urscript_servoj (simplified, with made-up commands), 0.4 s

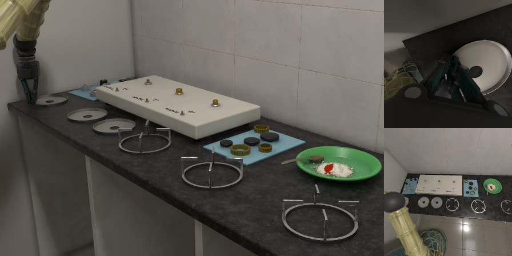R joints 128 -8 53 97 -46 -52 27, 606 256 22, -1 0 -100, 75 -66 -1, 6. Torso joints 536. Base. Camera -443 -1576 597, 69 64 -34, 67 -74 -2
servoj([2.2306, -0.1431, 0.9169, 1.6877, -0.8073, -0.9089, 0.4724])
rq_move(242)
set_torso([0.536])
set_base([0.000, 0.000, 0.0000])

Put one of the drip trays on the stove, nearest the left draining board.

servoj([2.2471, -0.1332, 0.9271, 1.6860, -0.7926, -0.9271, 0.4655])
rq_move(255)
set_base([0.000, 0.000, -0.0001])
